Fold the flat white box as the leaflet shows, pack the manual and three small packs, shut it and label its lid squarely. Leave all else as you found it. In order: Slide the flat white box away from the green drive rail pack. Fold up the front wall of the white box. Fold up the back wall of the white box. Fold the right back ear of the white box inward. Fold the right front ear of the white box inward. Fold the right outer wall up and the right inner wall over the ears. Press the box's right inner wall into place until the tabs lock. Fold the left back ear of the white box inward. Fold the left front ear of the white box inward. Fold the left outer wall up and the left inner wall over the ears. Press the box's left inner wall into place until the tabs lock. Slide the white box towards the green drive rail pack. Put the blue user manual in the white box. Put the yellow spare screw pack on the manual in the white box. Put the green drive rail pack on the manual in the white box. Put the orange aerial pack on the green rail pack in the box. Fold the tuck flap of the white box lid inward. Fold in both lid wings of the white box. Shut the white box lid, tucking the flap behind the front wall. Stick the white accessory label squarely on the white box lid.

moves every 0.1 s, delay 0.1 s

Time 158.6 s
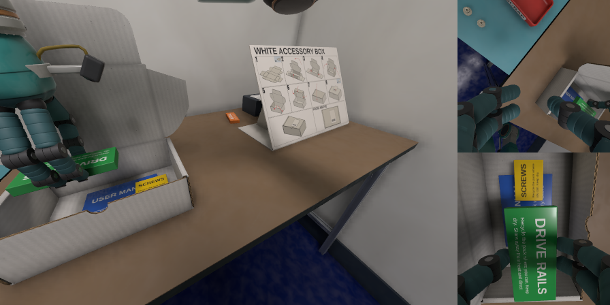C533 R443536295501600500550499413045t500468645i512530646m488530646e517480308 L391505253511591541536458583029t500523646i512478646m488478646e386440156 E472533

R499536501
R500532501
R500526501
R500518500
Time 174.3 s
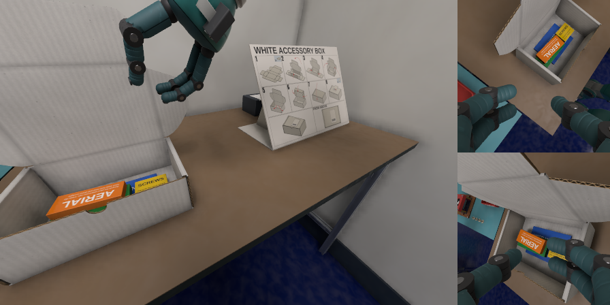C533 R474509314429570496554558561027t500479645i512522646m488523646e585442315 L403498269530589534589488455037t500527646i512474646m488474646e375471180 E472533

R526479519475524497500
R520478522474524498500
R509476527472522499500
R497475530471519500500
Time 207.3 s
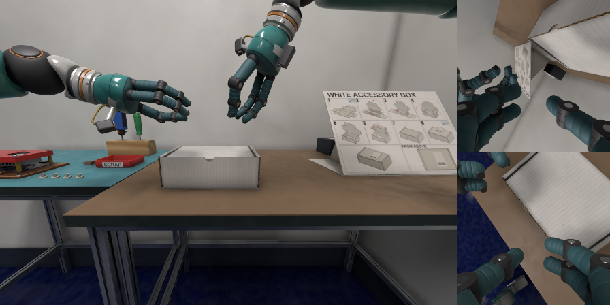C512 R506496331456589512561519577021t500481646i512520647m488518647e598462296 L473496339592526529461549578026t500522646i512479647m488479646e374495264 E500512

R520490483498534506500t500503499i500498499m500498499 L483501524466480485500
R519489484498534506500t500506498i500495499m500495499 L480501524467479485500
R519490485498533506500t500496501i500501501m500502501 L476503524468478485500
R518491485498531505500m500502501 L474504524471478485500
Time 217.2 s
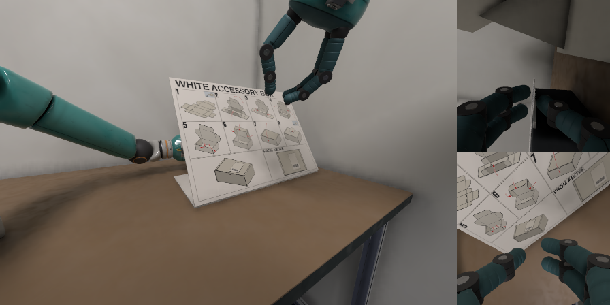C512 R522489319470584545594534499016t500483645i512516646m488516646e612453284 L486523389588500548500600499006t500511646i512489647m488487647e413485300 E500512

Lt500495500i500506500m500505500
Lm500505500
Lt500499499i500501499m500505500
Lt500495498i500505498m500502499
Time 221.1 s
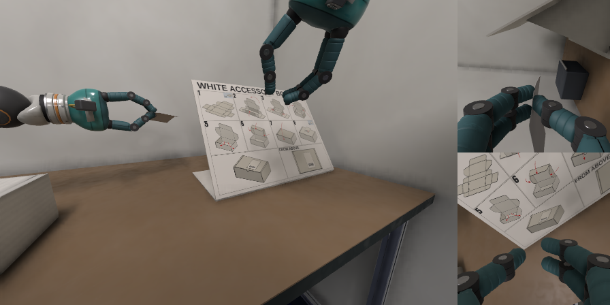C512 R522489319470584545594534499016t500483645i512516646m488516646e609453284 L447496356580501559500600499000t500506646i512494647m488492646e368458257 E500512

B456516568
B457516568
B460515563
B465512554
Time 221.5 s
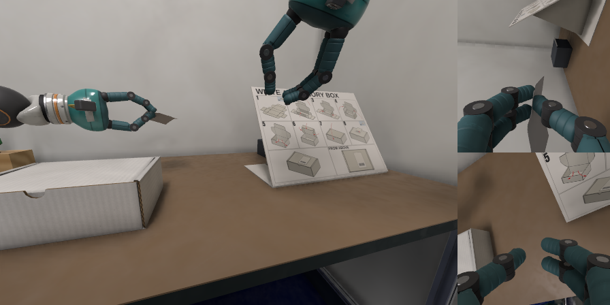C512 R522489319470584545594534499016t500483645i512516646m488516646e613453284 L447495356580501559500600499000t500506646i512494647m488492646e371459263 E500512

B473510542
B483507527
B493503512
hold
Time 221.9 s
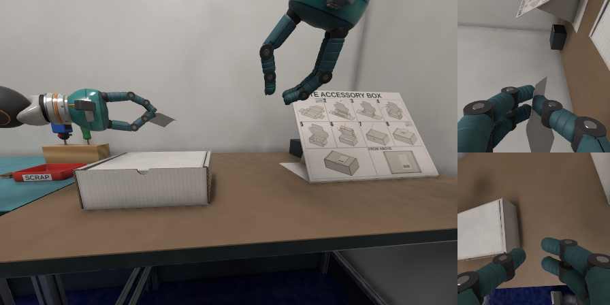C512 R522488319470584545594534499016t500483645i512516646m488516646e612453285 L447495356580501559500600500000t500506646i512494647m488492646e371459263 E500512

L502501502500500500500
hold
hold
hold
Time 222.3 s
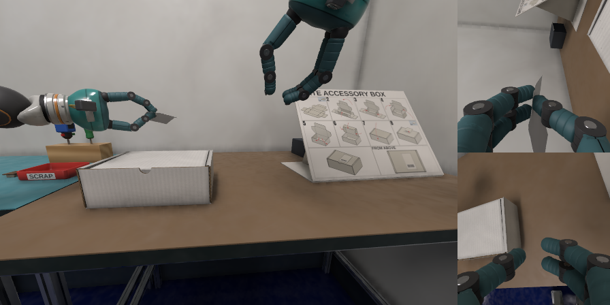C512 R522489319470584545594534499016t500483645i512516646m488516646e612453284 L447495356580501559500600499000t500506646i512494647m488492646e370459263 E500512

hold
hold
R489501505499499498500 L503501494497505499500
R477502511497497497500 L506503488494511497500
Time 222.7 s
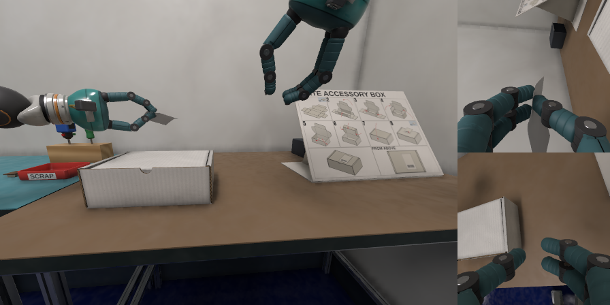C512 R522489319470584545594534499016t500483645i512516646m488516646e612453284 L447495356580501559500600499000t500506646i512494647m488492646e370459263 E500512

R463504518495496495500 L507505485491515496500
R454505523495495493500 L509506482490518496500
R448505525495494493500 L510507480489519496500
R447505525494494493500 L511507479488519495500
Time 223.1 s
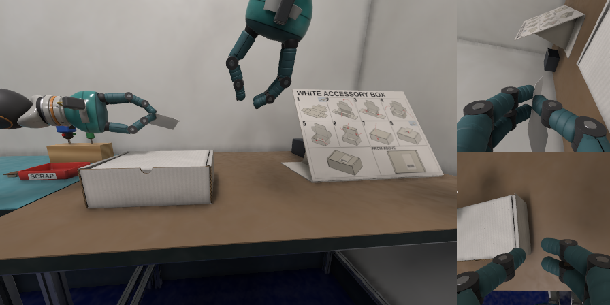C512 R507490326474589538596527502016t500483645i512516646m488516646e595454296 L451498349591503541503599487000t500506646i512494647m488492646e372458266 E500512

R449506525494495493500 L511506480489518495500
R452505524495495493500 L510507481490517496500
R462504519496496494500 L507510483493512497500
R474503512498497496500 L504514485495507498500
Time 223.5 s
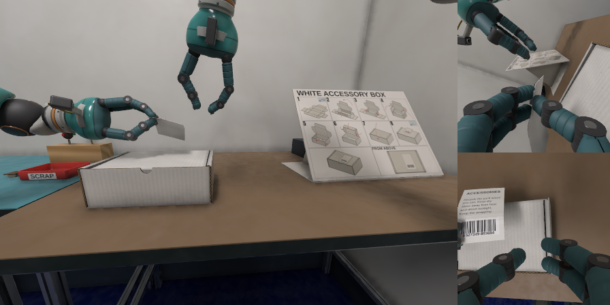C512 R485493337482594527598517508016t500483645i512516646m488516646e567453305 L456501339599501514503595469000t500506646i512494647m488492646e376460272 E500512

R487501506 L503514487494503499500e503502505
R496499502500500500500 L502513490491501499500e502501503
L501510493487500499500
L500508495485500499500
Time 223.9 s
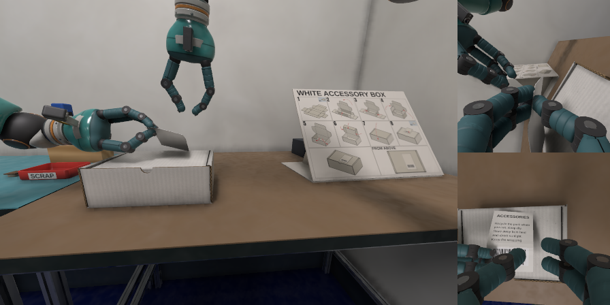C512 R478493340485596524599513510016t500483645i512516646m488516646e557453305 L457506333600500507503591459000t500506646i512494647m488492646e377461274 E500512

L500505497485500499500
L500504498485500499500t500488494i500512494m500510495
L500504499486500499500
L500503500488500499500
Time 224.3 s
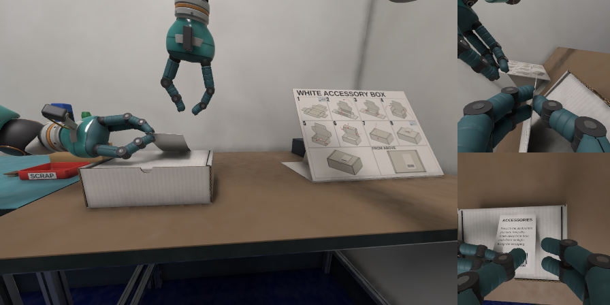C512 R478493340485596524599513510016t500483645i512516646m488516646e557453305 L457509332600500508505579439000t500506646i512494647m488493646e377461274 E500512

L500501500493500499500
hold
hold
hold
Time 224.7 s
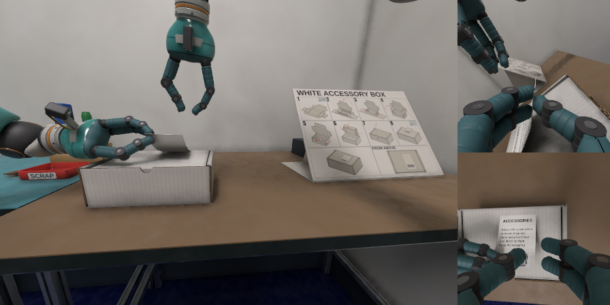C512 R478493340485596525599513510016t500483645i512516646m488516646e557453305 L457510331600500508506572431000t500506646i512494647m488493646e377462274 E500512

L500501500495500500500
L500502500490500500500
L500502500488501500500
L500502500487501499500
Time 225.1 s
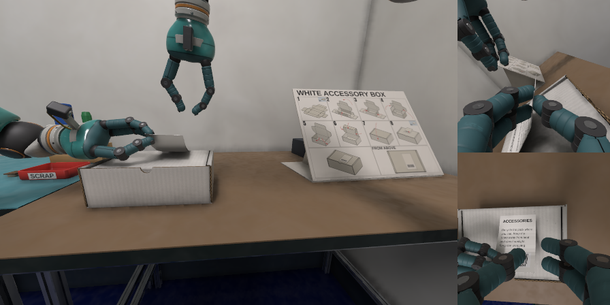C512 R478493340485596524599513510016t500483645i512516646m488516646e557453305 L457510331600500507505565424000t500506646i512494647m488493646e378461275 E500512

L500502500486500499500
L500502501486500499500
L500502501487500499500e504496504
L499502501490500499500
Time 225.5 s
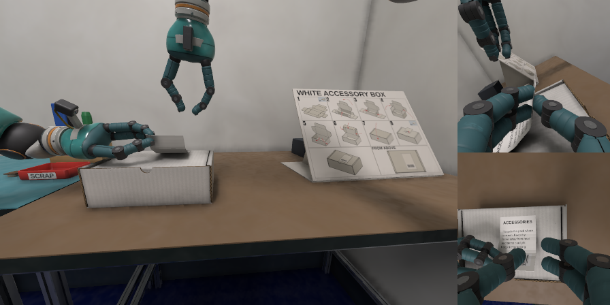C512 R478493340485596525599513510016t500483645i512516646m488516646e557453305 L457511332600500507506550413000t500506646i512494647m488493646e378461276 E500512

L500501501494500500500
R500501500
hold
hold
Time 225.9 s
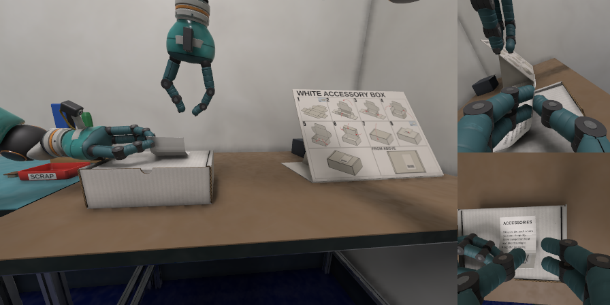C512 R478493340485596524599513510016t500483645i512516646m488516646e557453305 L457512332600501507506540409000t500506646i512494647m488493646e379461277 E500512

R492508506500499502500 L499499500
R483517512500499503500 L499499500501501499500
R476524516501498504500 L498500501
R473526518501498505500 L498500501500501500500
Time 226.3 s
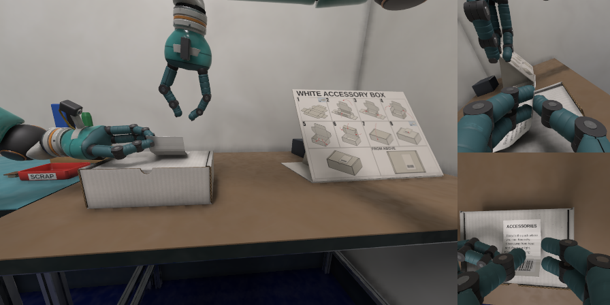C512 R473498344481595524598516512016t500483645i512516646m488516646e552457305 L457512332600500506505541409000t500506646i512494647m488493646e379461277 E500512

R474528517501499505500 L499499500500501500500
R478526514501499505500
R487525507
R495522502
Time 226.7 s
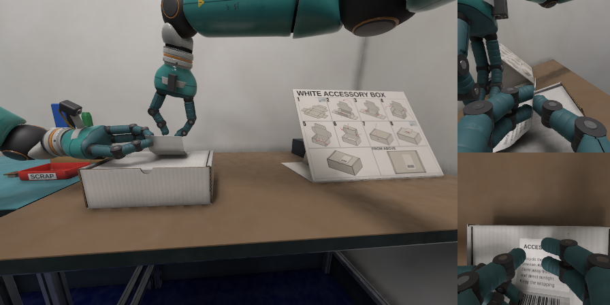C512 R463510351474593525596523514016t500483645i512516646m488516646e545465305 L456512332600500505504541409000t500506646i512494647m488493646e380461277 E500512

R499518500
R500514500
R500512500
R500511499
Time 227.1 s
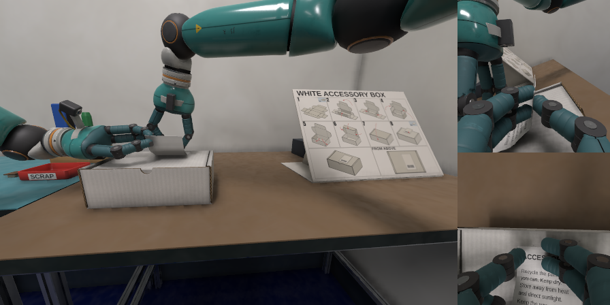C512 R462517351474593525596523514016t500483645i512516646m488515646e545468305 L456512332600500505505541409000t500506646i512494647m488493646e380461277 E500512

R500510499
R500508499m500507504 L500501501
Rm500509505
Rm500511506
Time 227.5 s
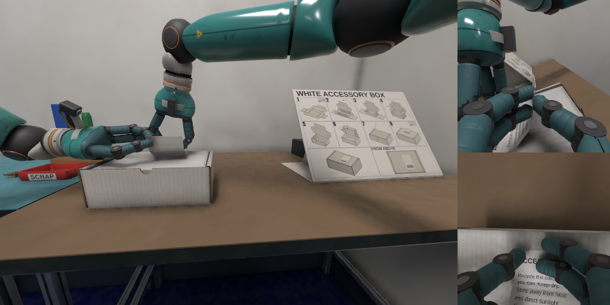C512 R462518351474593525596523514013t500483645i512516646m488509643e545469306 L456512332600500505504541409000t500506646i512494647m488493646e380461277 E500512

Rm500513507
Rm500514507
Rm500516507
Rm500517507
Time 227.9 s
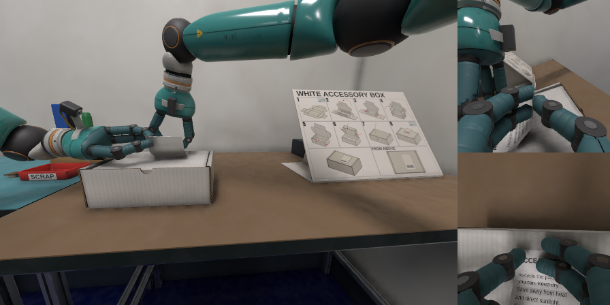C512 R462518351474593525596523514013t500483645i512516646m488510644e545468306 L456512332600500505504541409000t500506646i512494647m488493646e380461277 E500512

Rm500518507 L500500502
Rm500519507
Rm500520507
Rm500521507
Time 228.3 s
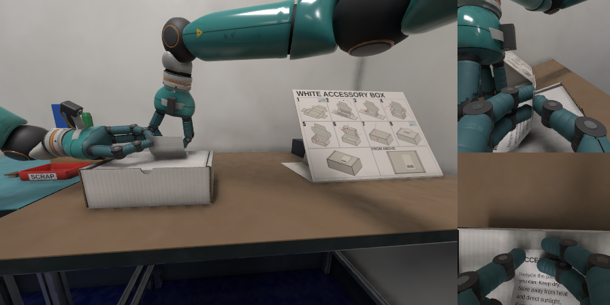C512 R462518351474593525596523514014t500483645i512516646m488511644e545468306 L456512332600500505504541409000t500506646i512494647m488493646e380461278 E500512

Rm500523507
Rm500524507
Rm500525507 L499500502t500494497i500506498m500505498
Rm500525507 L499500503t500499500i500501500m500501500
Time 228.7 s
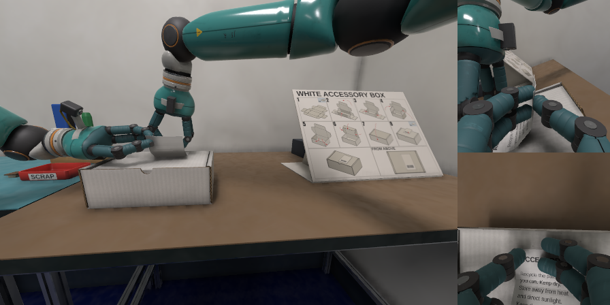C512 R462517351474593525596523514014t500483645i512516646m488511645e545468306 L456512332600500505504541409000t500506646i512494647m488493646e380461278 E500512

Rm500526507 L500500504t500501500i500498500m500498500
Rm500527507 L500499504t500503500i500497500m500497500
Rm500528507 L500499504t500501499i500500499m500499499
Rm500528507 L499499503t500502500i500499500m500498500
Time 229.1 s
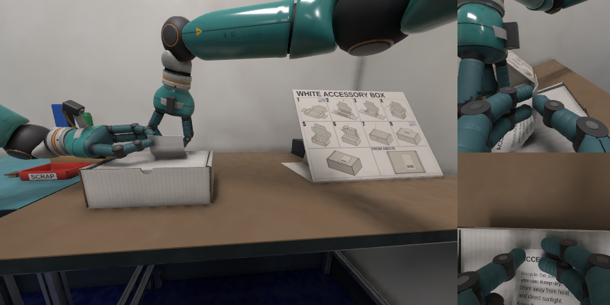C512 R462517351473593525596524514014t500483645i512516646m488512645e545468306 L456511333600500505505541409000t500508646i512492647m488491646e380461278 E500512

Rm500529507 L497499502t500509500i500493500m500492501
Rm500530506 L494499501t500511500i500492500m500493501
Rm500530506 L491500500t500510499
Rm500531506 L486500499
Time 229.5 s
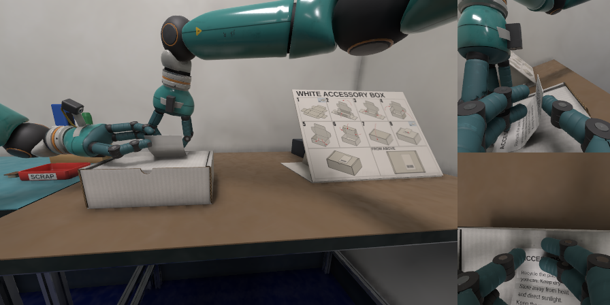C512 R461517351473593525596524514015t500483645i512516646m488514646e545468306 L455511334600500505505541409015t500518646i512486647m488485647e380461278 E500512

L485499498t500503499
R502512502500500500500 L484498497
L484497498502500500500t500500499
Rm500530505 L483494497504501500500
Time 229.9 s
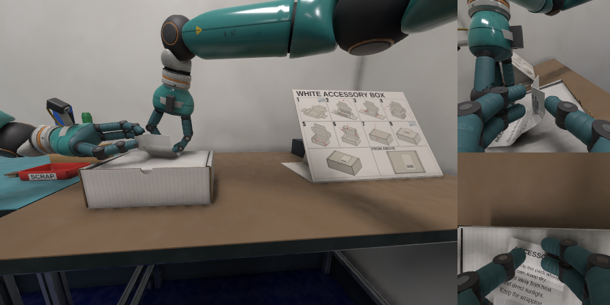C512 R461517350473593525596524515016t500483645i512516646m488515646e545468306 L448510333600500506505542410019t500520645i512484647m488484647e378461275 E500512

L476489496508501500500t500499500
Rm500531506 L467483495514500501500t500498501
L461480496518500501500
L458477496520500501500t500498501
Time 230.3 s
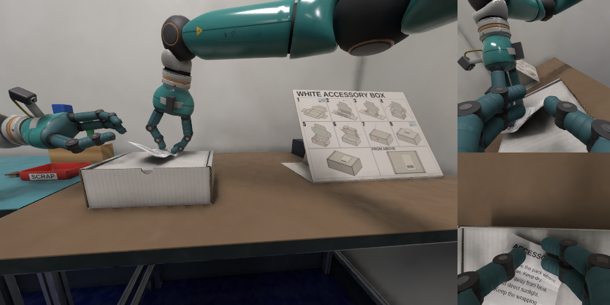C512 R461517351473593525596524515016t500483645i512516646m488515646e545468306 L437505331600501505504556417018t500519645i512484647m488484647e375459270 E500512

L462480496518500501500e493493486
Rm500531505 L471485497514500501500t500499500
L483491500509501501500
L493497501
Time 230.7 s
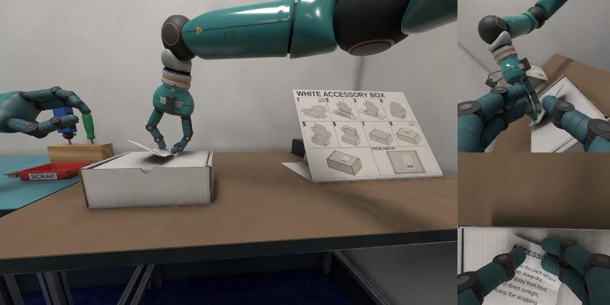C512 R461517351473593525596524515016t500483645i512516646m488515646e545468306 L422496329600501506503575434017t500517646i512484647m488484647e371456263 E500512

hold
Rm500532505
hold
hold
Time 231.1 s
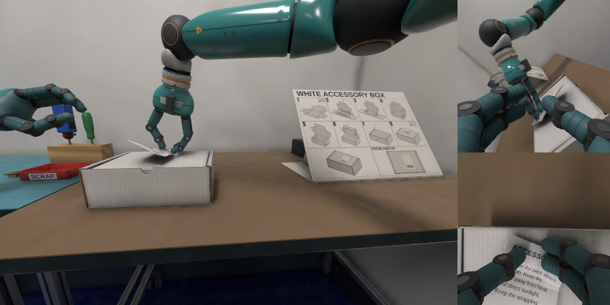C512 R461517350473593525596524515016t500483645i512516646m488515646e545468306 L421496329600501505502576435017t500517646i512484647m488484647e371456263 E500512

hold
L501501502
hold
hold
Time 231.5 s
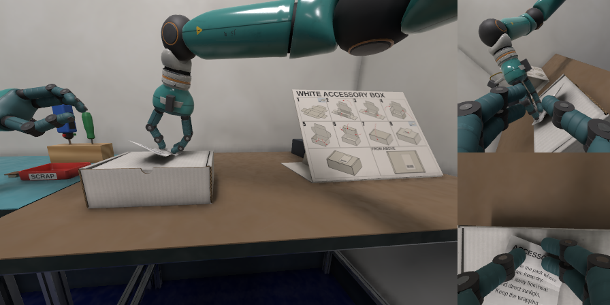C512 R461517350473593525596524515016t500483645i512516646m488516646e545468306 L422496329600501505502576435017t500517646i512484647m488484647e371456263 E500512

Rm500532505
hold
L500501501501500500500t500504500i500497500m500497500
L504502501504500504500t500505500i500495500m500495500
L508504500507500509500
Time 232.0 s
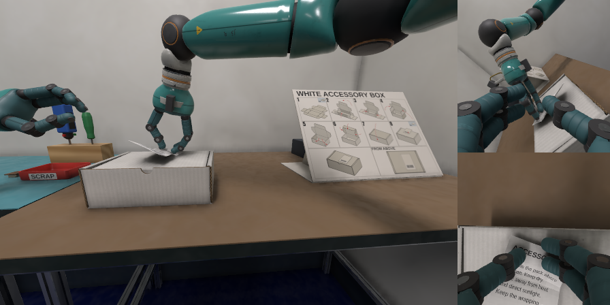C512 R461517350473593525596524515016t500483645i512516646m488516646e545468306 L422496329600503505500577437021t500520646i512482647m488482647e371456263 E500512

L513504499512500515500
L517506498515500519500
L518507497516500520500
L518507497515500520500
